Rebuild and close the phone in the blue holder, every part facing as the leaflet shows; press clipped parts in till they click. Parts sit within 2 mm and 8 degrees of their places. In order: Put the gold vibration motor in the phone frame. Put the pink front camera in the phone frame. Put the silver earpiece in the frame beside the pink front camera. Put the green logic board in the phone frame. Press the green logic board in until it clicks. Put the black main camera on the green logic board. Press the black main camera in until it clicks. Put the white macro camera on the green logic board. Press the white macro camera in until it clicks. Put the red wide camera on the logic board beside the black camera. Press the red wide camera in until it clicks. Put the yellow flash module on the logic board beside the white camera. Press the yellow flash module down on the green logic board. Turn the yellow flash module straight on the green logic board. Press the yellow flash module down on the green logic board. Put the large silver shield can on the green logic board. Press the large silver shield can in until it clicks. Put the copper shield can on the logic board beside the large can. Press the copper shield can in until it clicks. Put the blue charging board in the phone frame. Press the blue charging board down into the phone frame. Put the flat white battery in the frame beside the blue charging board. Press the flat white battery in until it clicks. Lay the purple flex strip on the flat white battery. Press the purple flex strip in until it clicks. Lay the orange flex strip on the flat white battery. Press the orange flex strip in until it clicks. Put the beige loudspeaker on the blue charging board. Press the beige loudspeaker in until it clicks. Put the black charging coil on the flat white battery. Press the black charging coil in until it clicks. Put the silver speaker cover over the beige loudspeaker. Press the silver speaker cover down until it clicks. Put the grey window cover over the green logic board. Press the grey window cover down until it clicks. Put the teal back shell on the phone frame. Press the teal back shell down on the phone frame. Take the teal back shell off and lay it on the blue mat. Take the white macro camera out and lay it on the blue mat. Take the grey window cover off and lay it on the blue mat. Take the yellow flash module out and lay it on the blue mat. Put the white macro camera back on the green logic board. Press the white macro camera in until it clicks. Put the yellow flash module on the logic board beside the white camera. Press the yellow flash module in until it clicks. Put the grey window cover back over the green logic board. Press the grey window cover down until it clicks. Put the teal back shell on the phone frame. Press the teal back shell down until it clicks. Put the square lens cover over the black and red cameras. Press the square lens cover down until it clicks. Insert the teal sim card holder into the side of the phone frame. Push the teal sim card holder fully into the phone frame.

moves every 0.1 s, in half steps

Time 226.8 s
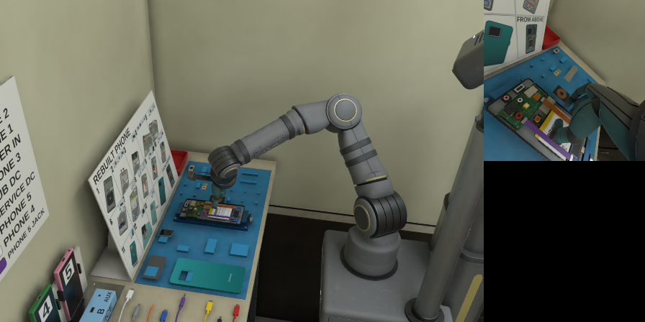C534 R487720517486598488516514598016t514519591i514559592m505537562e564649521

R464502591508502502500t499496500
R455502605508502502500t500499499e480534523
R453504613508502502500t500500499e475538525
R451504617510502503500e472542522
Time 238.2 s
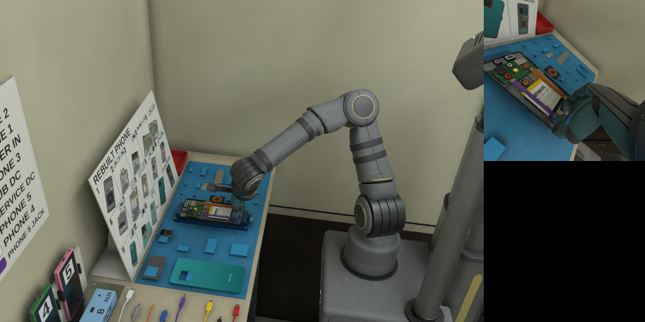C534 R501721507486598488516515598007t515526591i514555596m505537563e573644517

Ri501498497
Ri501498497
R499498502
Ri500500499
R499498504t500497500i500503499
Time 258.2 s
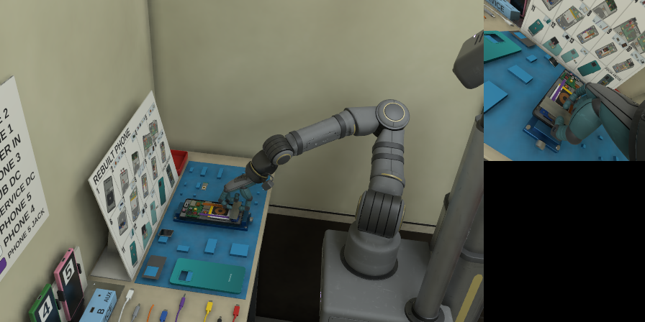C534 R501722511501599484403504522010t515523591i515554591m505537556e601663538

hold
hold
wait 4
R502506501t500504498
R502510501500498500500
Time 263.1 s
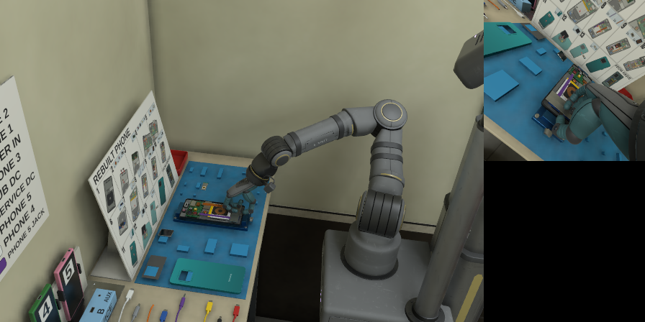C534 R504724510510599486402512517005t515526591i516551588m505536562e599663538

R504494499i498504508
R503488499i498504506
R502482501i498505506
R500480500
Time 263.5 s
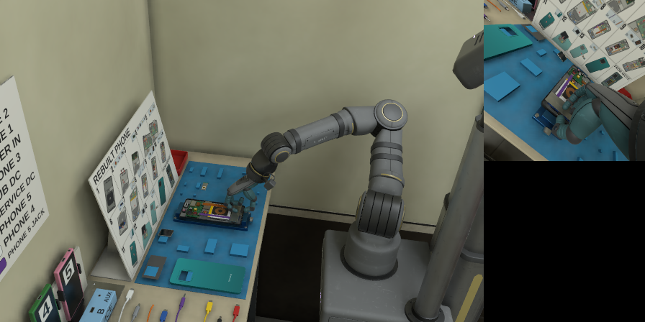C534 R505721510512598486403515517008t515526591i514555596m505536562e599663538

R500484500i500501500
R499492502i501497496
hold
hold
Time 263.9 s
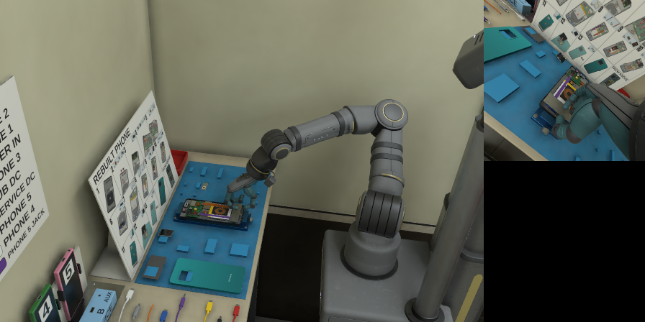C534 R505720510513598486403515517007t515526591i515553592m505536562e600663538

Ri500499499
R496500499t500497500i500503499
R489500494500506500500t499491500i499509499
R479500487499514502500t499488500i499513499
R463500477499526502500t499489500
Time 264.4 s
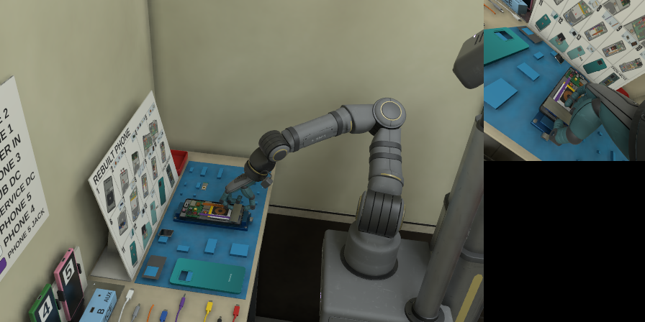C534 R503720509511598485404514522021t514517591i514563591m505536562e598661537

R451502471501536503500t499494500
R444502467501542503500
R440500464503544505500
R443500462503544505500
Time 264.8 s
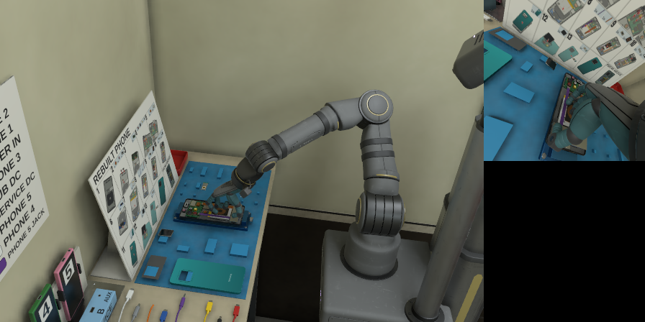C534 R492720503506599484412513546026t513513591i514566591m505536562e586652531

R443502462503544505500
R445502463503544503500
R445502463503544503500
R445500461503544503500
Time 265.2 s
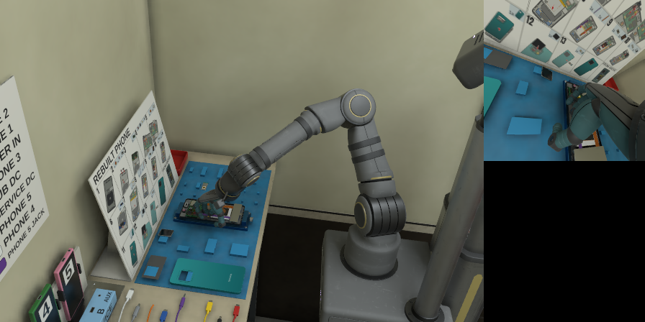C534 R482721496500599485428510568026t513513591i514566591m505536562e572646521

R447502462503544505500
R448502460504544506500
R450504460505544504500
R450504460506544502500
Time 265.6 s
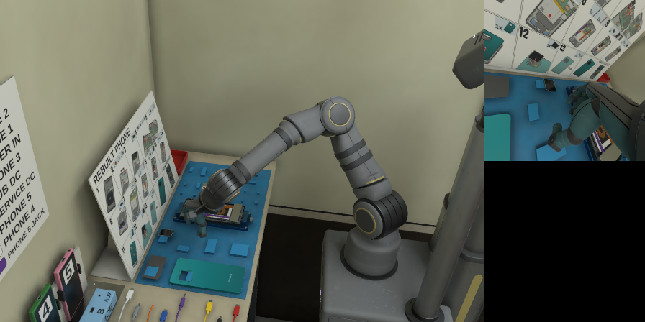C534 R473721489494599488449507586026t513513591i514566591m505536562e557647513

R452504461504544501500
R452504459503544503500
R454506460503544503500
R454508460506544502500
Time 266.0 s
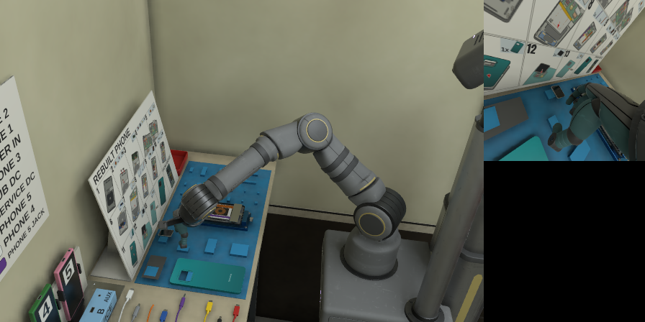C534 R464722482490599492475505597026t513513591i514566591m505536562e543654504

R456508460506544502500
R457510458506544502500
R459510459506542502500
R464514463504538499500
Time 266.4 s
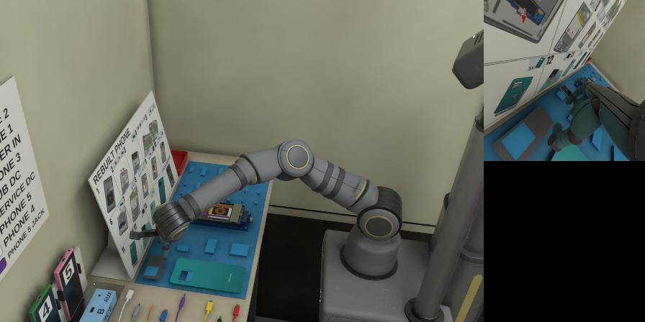C534 R457723475488599498499502600026t513513591i514566591m505536562e532665491

R468514469504534499500
R478516478502526501500
R484516484501518503500
R494514494
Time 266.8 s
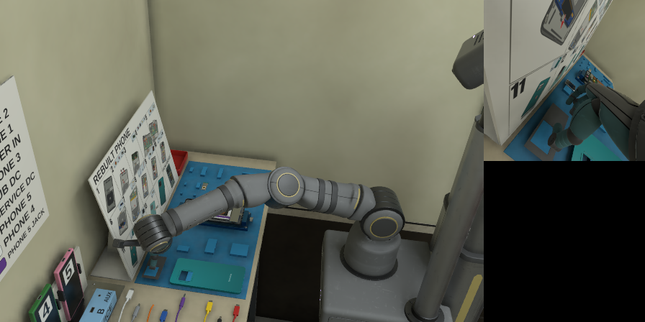C534 R452727470488599502517500599026t513513591i514566591m505536562e526676479

R497510497
R499506502
R499504502500500500500
hold
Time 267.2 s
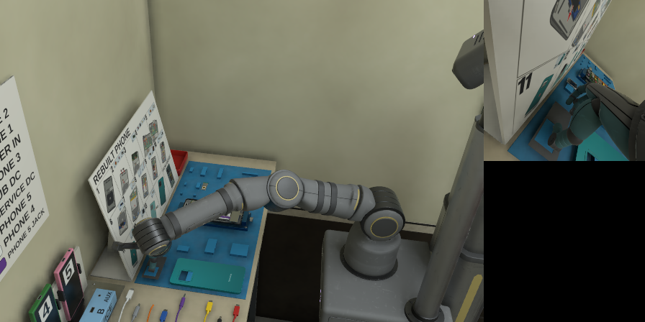C534 R452728470488599502518500598026t513513591i514566591m505536562e526677478

hold
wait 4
R502502501
R502506501502500501500
R502506501
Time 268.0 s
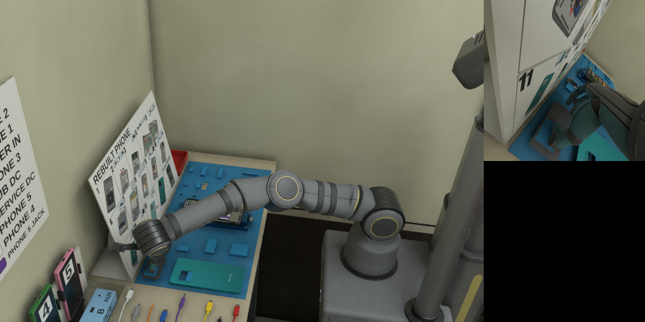C534 R452729470488599503518500598026t513513591i514566591m505536562e526678478

R501506503
hold
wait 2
Rt500505500i500495501
hold
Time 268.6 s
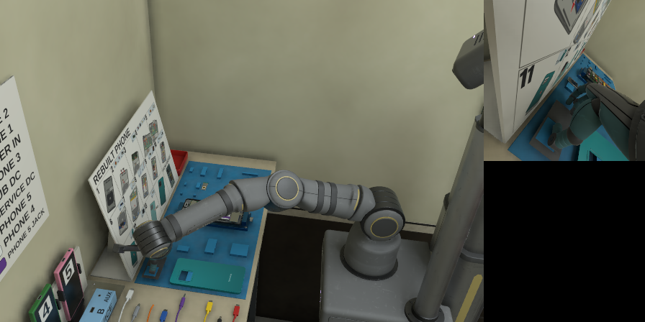C534 R452729470488599503518499598026t513513591i514566591m505536562e526678478

Ri500495500
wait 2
Rt500498500
Rt500499500i500497499m500500499
Rt500501499m500500497
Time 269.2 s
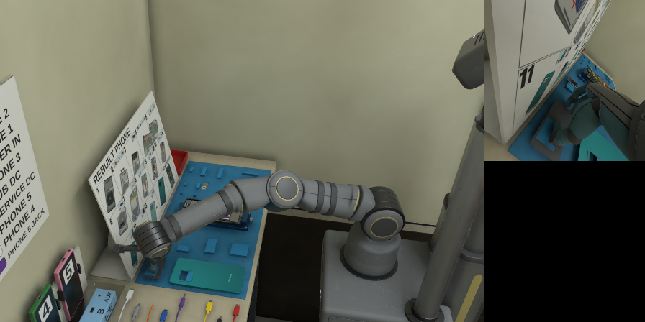C534 R452729470488599503518499598020t513516590i514561591m505536562e526678478

Rt500501500i500496500
R500498500t500502500m500500497
R500496500m500500497
R500494500
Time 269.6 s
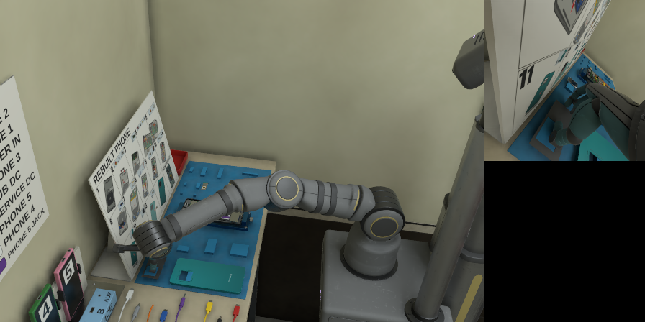C534 R452729470488599503518499598020t513516591i514560592m505536558e526678478

R499492502m500500498
R499488502t500500499
Ri501497498m500500501
R502494501i501498499
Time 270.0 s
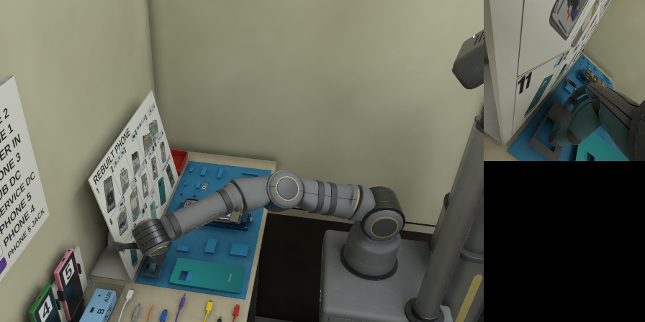C534 R452727470488599503518499598020t514516591i514560592m505536557e526677478

Rm500500502
Ri500498499
Rt500502500i500497499
Rm500500499
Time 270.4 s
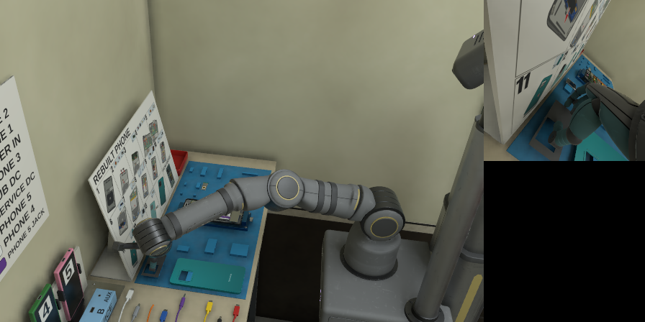C534 R452727470488599503518499598020t514515590i514560592m505536558e526677478

R502492507t500503499i500496499m500500498
R507478517
R517468539t500502499
R529464566t500501499i501497499
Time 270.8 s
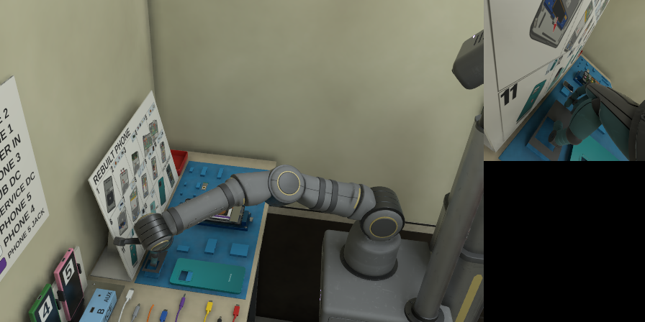C534 R453724473488599503518499598020t514516591i514560592m505536557e527674481

R538470590m500500501
R545476605t499500499m500500502
R548482610500502500500
R547488612i500498499m500500502
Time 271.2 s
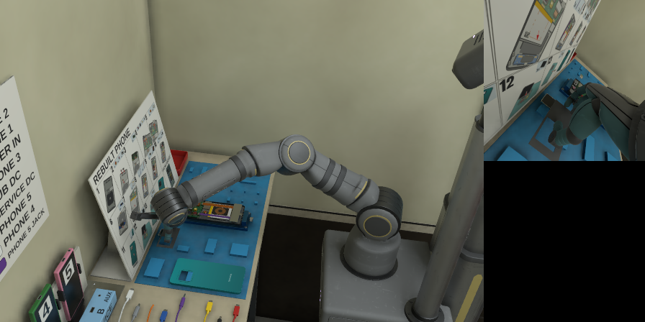C534 R461720490487599503518499598020t514516591i514560592m505536558e534662496

R547494612500502500500i500498499
R548498610t500502500i500497499
R546502603500502500500t500503500i500496499m500500499
R540504591t500503499m500500498
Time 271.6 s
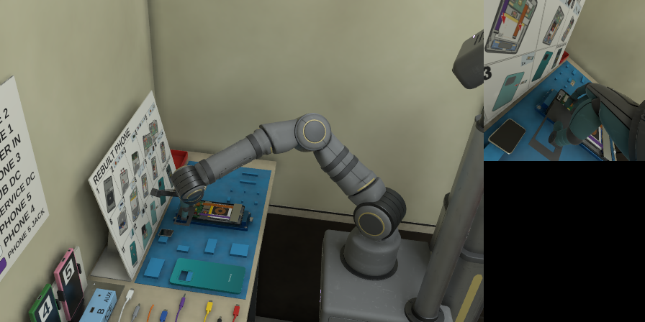C534 R469719510487599503519499598020t513516591i514560592m505536559e545654507

R530508569
R519510546t500502499i501497499
R510508527t500501499e510502516
R506506515t500500499m500500501
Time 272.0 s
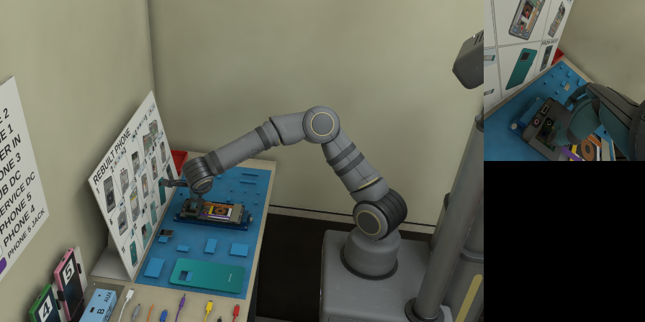C534 R473721520487599503519499598020t514516591i514560592m505536557e550652511

Ri500497499
R501502503m500500502
hold
Rt500502500
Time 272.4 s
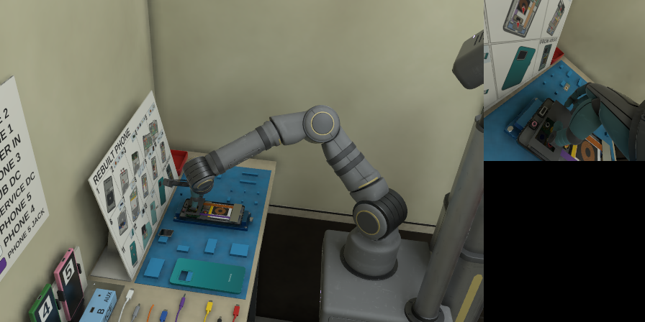C534 R474722520487599503519499598020t514516590i514560592m505536559e550653512

Ri501496499m500500499
hold
Rm500500498
Ri500497499
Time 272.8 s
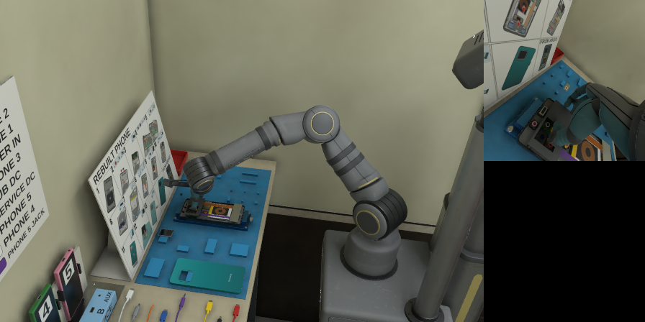C534 R474722520487599503519499598020t514516591i514560592m505536558e550653512

Rt499501499m500501500
Ri500498499m500500501
Rm500500502
hold
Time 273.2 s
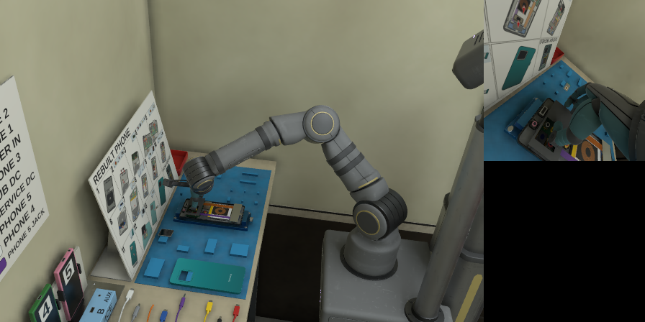C534 R474722520487599503519499598020t513516591i514560592m505537559e550653512

R501500503t500500499
R501502503500498500500m500500501
R501504503
R500506500t500502499i500497499
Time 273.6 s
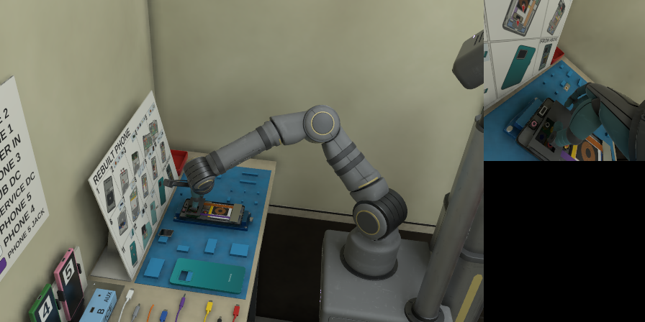C534 R474722521487599503518499598021t513515590i514560591m505536560e550652512

Rt500503499i500496499m500500499
Rm500500498
Rm500500497
hold
